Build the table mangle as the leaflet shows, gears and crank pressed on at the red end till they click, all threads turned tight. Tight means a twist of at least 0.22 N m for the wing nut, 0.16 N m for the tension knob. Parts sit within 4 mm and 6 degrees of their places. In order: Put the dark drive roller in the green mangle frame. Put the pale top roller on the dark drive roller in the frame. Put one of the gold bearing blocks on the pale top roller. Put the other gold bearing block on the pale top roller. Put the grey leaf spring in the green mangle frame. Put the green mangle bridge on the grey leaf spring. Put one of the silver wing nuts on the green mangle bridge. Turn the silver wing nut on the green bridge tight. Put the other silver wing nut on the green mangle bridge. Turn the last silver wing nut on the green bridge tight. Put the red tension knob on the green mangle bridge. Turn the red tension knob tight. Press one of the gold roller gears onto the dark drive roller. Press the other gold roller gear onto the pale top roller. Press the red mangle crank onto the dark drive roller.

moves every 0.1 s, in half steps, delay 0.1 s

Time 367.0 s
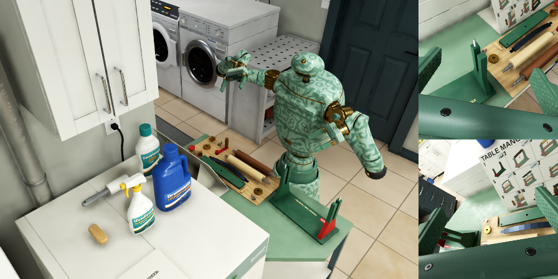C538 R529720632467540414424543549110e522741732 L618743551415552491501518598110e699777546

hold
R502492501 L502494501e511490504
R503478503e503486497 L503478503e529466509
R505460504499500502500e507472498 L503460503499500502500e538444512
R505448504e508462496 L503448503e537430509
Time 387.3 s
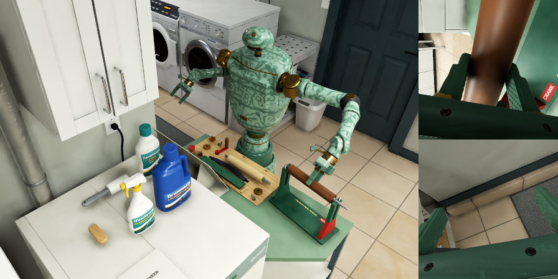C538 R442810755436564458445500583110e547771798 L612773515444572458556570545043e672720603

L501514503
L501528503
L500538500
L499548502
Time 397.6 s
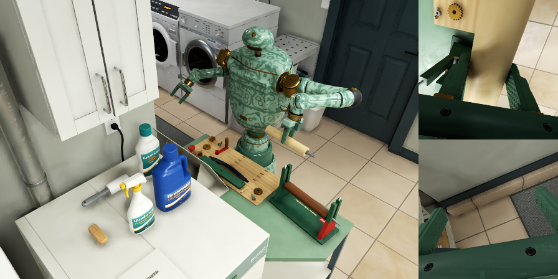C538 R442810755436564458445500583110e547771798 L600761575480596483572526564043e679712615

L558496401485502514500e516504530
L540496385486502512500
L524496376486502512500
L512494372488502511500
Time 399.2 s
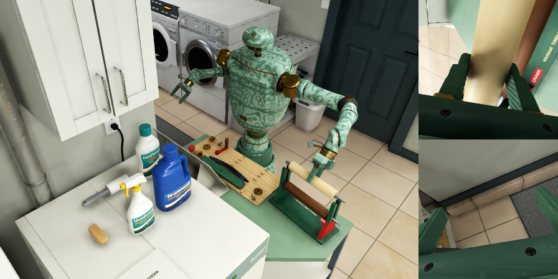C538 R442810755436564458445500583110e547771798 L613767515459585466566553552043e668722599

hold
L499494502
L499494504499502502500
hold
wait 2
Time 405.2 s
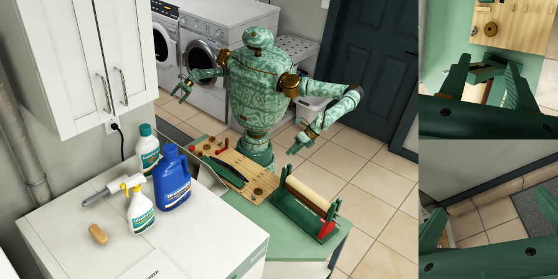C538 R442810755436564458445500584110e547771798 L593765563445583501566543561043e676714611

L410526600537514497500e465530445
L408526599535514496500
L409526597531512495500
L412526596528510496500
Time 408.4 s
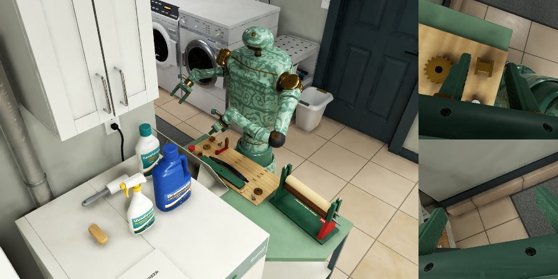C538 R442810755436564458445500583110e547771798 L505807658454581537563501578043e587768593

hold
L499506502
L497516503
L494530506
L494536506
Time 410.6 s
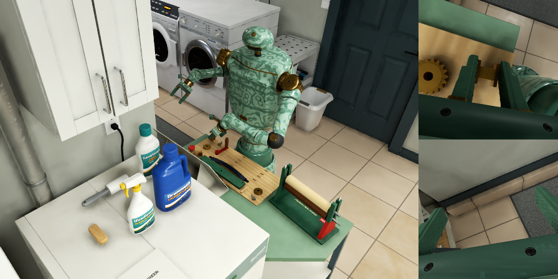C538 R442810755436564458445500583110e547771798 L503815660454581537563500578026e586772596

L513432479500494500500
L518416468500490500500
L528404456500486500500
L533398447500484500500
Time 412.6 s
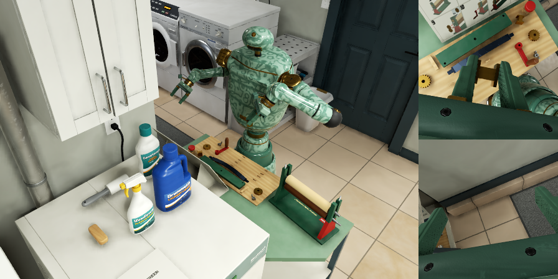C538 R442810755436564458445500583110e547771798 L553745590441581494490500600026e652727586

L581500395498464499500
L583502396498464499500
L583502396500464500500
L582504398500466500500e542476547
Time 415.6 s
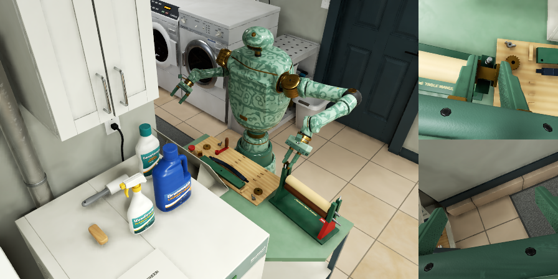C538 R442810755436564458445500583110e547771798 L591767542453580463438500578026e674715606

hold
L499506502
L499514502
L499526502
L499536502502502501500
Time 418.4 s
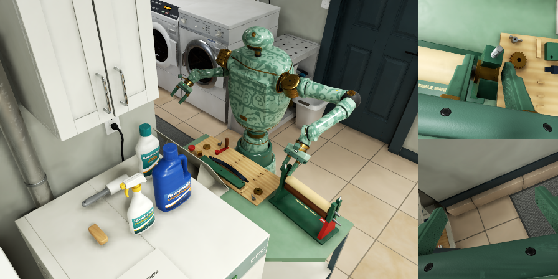C538 R442810755436564458445500583110e547771798 L591779542452580463438500579035e672717605

L505482506502500501500
L510464509
L510448516500502500500
L501442525500508500500
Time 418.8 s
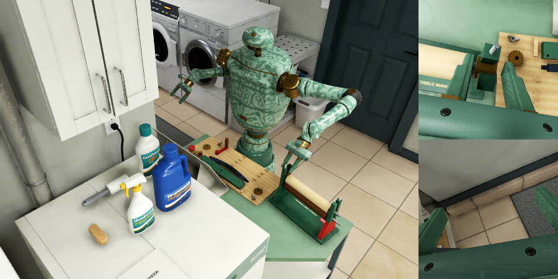C538 R442810755436564458445500583110e547771798 L592773544452580463439499579035e674714608

L483452535500516500500
L456476547501530503500
L430498556501540503497
L409518564503548503500
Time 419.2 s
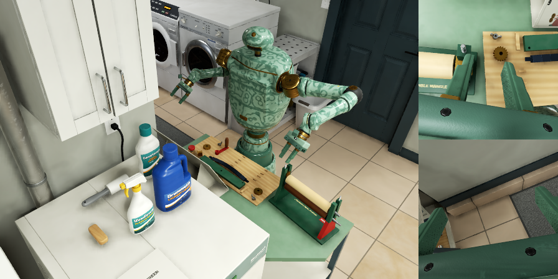C538 R442810755436564458445500584110e547771798 L587766551447579471451499587033e675713609

L398532571503554505500
L395536574501558504500
L395534576501558504500
L397534577503556505500
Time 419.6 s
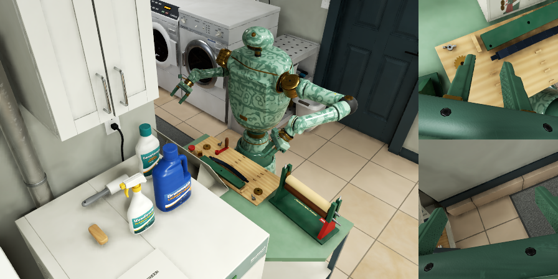C538 R442810755436564458445500584110e547771798 L563774568438578498493498600032e664724595

L397536575503556505500
L398536573501556504500e408564444
L399534576501556504500e396556449
L402534574501556503500e390554457
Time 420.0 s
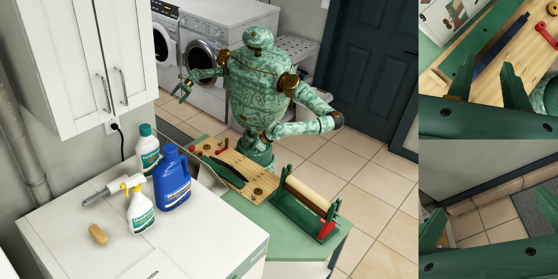C538 R442810755436564458445500584110e547771798 L544780581439577521529497596032e651734586

L402534574501556503500
L402534574501556504500
L404534573501556504500
L405536571503556505500
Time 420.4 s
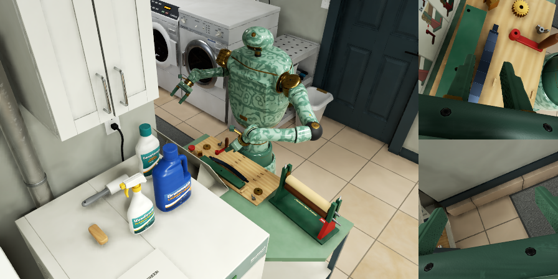C538 R442810755436564458445500584110e547771798 L521789599453575547568497573032e619747578

L405534571501556504500
L405536571501556504500
L408536568501554504500
L413538563501552504500
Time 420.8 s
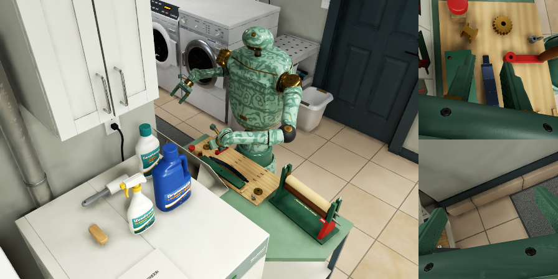C538 R442810755436564458445500584110e547771798 L501796613475573564592498539032e587751583

L425540554499544504500
L443540541499534504500
L461538525499522502500
L479530512499512502500
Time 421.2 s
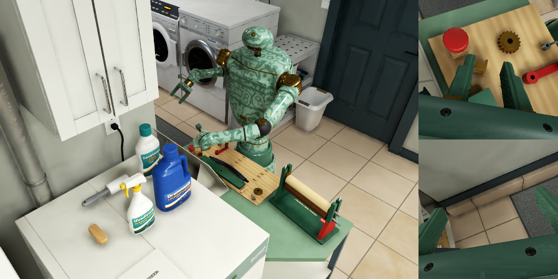C538 R442810755436564458445500584110e547771798 L488805623491572569599499514032e563751597

L492522504
L500512500
hold
hold
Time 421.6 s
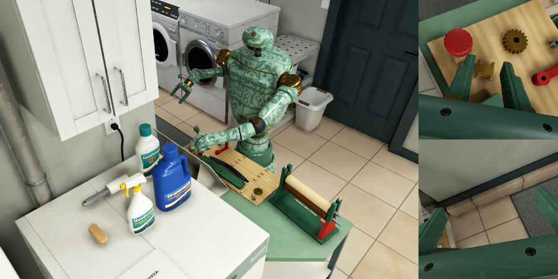C538 R442810755436564458445500584110e547771798 L487808623492572569599500512032e561752599

L501508503
L501516504
L501526509
L501534511
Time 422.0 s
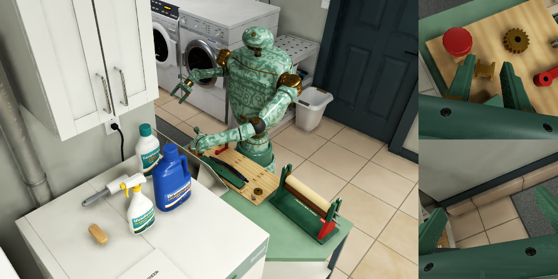C538 R442810755436564458445500584110e547771798 L487811624492572568599500512032e561753600

L500536513
L499532510
L500524508
L501518504
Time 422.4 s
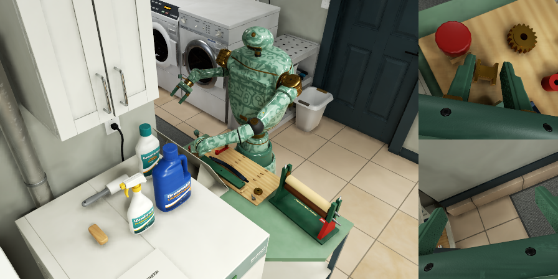C538 R442810755436564458445500583110e547771798 L487818626492572569599500512032e559756603

L499508502
hold
hold
hold
L500498500500500500468
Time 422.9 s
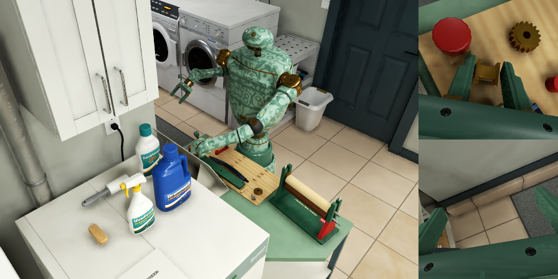C538 R442810755436564458445500583110e547771798 L487819627492572568599500512032e559757604

hold
hold
hold
L502494501
L502488501
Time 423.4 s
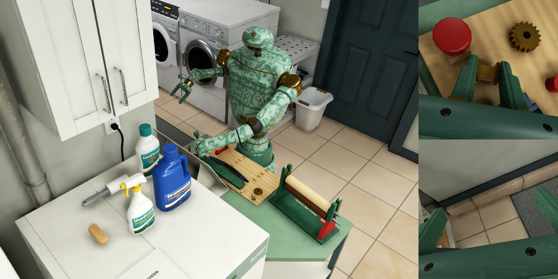C538 R442810755436564458445500583110e547771798 L487818627492572568599500512026e559757604

L503476497500498500500
L508464494500494500500
L520452483500484500500
L535444469502474501500
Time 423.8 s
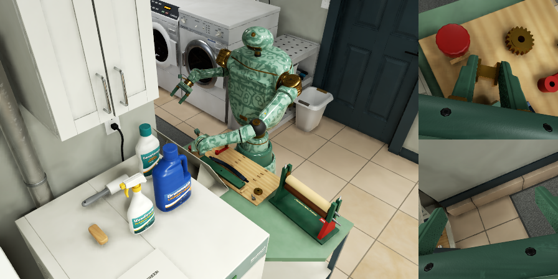C538 R441810755436564458445500583110e547771798 L489812625488573567598500517026e565755597

L550440453502462501500
L566442441502452501500
L575444433502444501500
L579444428502442501500
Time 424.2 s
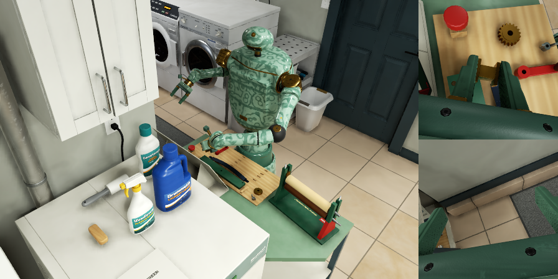C538 R442810755436564458445500583110e547771798 L501800613466573560587501549026e592754583

L579444428503442499500
L579444426501442498500
L579444426500440500500
L580444424500440500500
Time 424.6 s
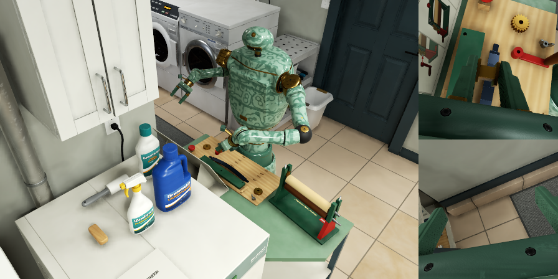C538 R442810755436564458445500583110e547771798 L518788598444572540559501581026e621748579

L580444424502442501500
L583444423502442501500
L583446423500440500500
L584446424501440498500
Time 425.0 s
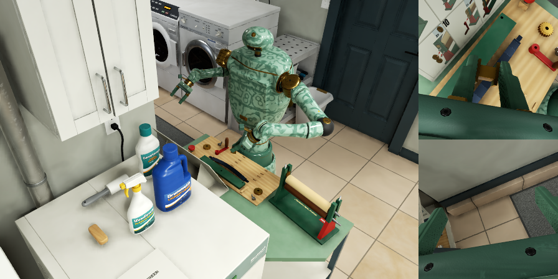C538 R442810755436564458445500583110e547771798 L533778583433572517525501597026e639741582

L585446422501440498500
L585444422500440500500
L587444422500442500500
L589444423500442500500
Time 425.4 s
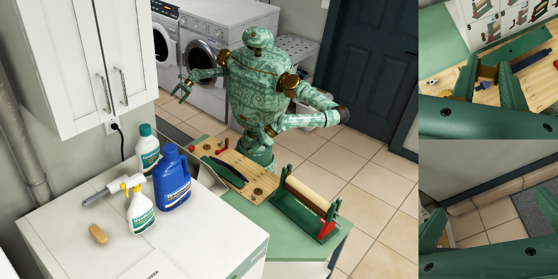C538 R442810755436564458445500583110e547771798 L551766567432572487482501598026e657729590

L584448425500444500500
L575454435500450500500
L560464447500460500500
L540474464500472500500
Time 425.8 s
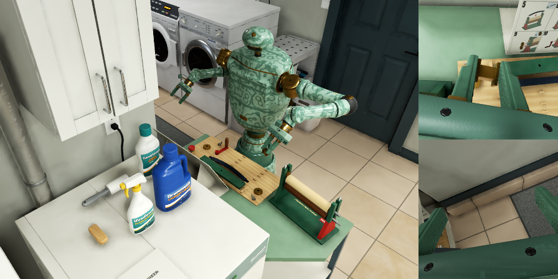C538 R442810755436564458445500583110e547771798 L569755552442572461445500583026e668719600

L523486480498484499500
L511494491
L503498499500498500500
hold
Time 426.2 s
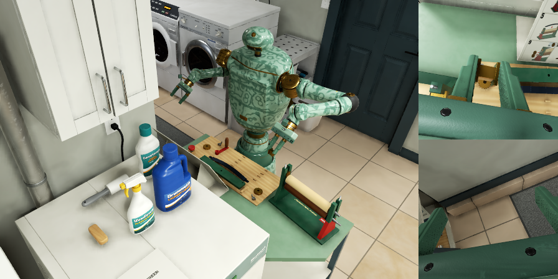C538 R442810755436564458445500583110e547771798 L572754549445571457439500579026e669718601

hold
B500502500
B500506500
B500513500
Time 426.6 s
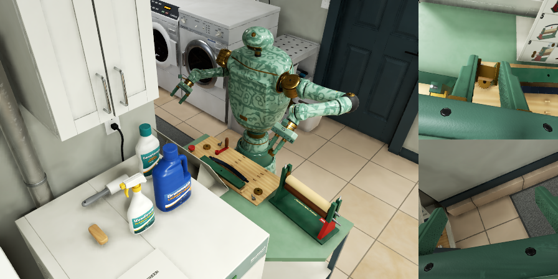C538 R442810754436564458445500583110e547771797 L572753549445572457439500579026e670718600

B500520500
B500527500
B500534500
B500540500
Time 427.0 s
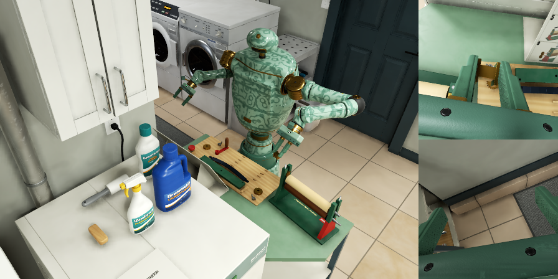C538 R450810747436564458445500583110e555771790 L580753541445572457439500579026e677718592

B500545500
B500548500
B500551500
B500554501
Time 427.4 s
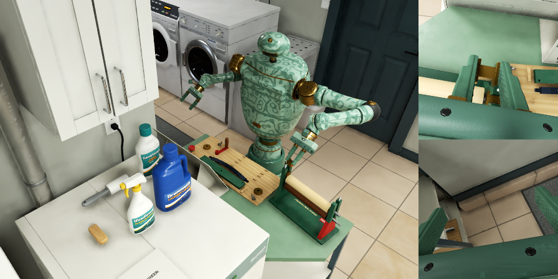C538 R462810735436564458445500583110e565771779 L592754529445572457439500579026e687718582

B500556501
B500556500
B500555500
B500553500
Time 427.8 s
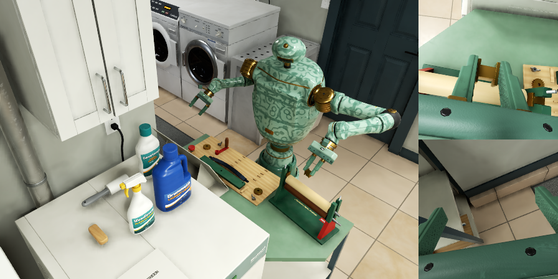C538 R478810718436564458445500583110e581771763 L609754513445572457439500579026e704718566

B500551500
B500547500
B500542500
B500537500
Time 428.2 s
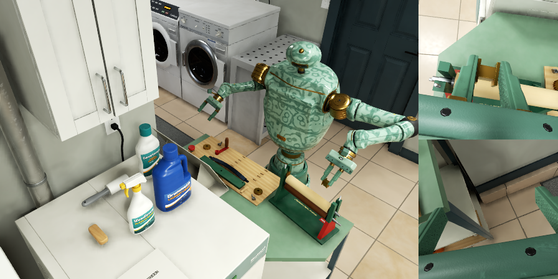C538 R493810704436564458445500583110e596771748 L624754498445572457438500579026e719718551

B500531500
B500525501
B500518501
B500511500
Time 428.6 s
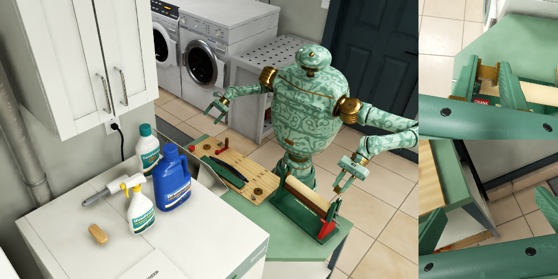C538 R502810694436564458445500583110e607771738 L633754489445572457438500579026e730718541

hold
hold
hold
hold
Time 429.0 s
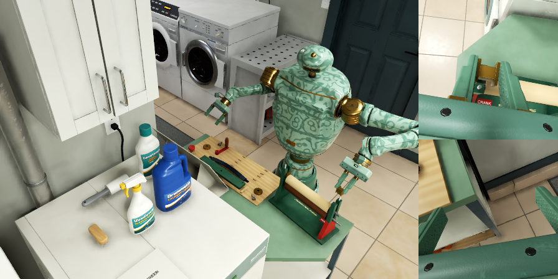C538 R503810694436564458445500583110e608771737 L633754489445572457438500579026e731718540

hold
L500508500
L500518500
L501526498
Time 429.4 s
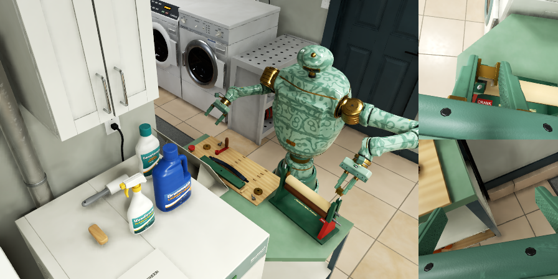C538 R503810694436564458445500583110e608771737 L634755489445572457438500579026e731718540

L501528496
L499528497
L498524499
L500514500
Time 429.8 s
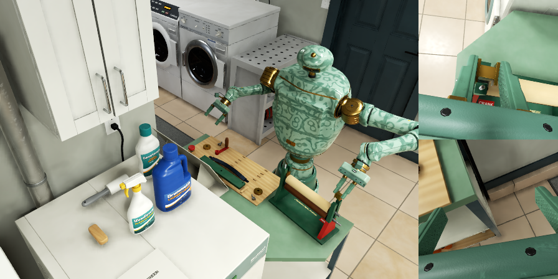C538 R503810694436564458445500583110e608771737 L633761488445572457438500579026e730719540

hold
hold
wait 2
L500500500
L500504500
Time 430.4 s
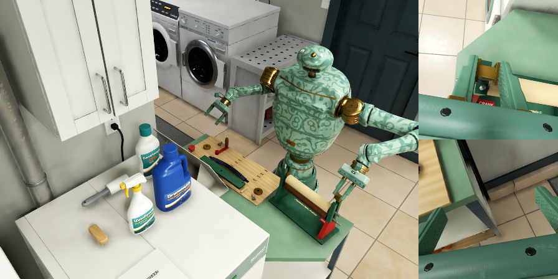C538 R503810694436564458445500583110e608771737 L633762488445572457438500579026e730719540

L500508500
L500508500
L500508500
L501510503
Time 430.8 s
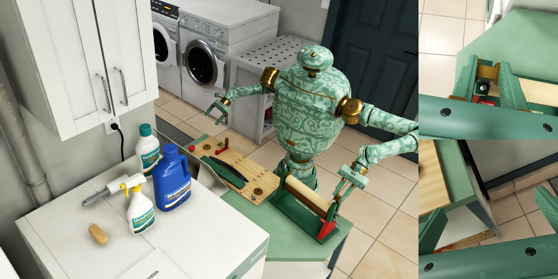C538 R503810694436564458445500583110e608771737 L633764488445571457438500579026e730719540

L501510503
L502510501
L500506500
L500504500
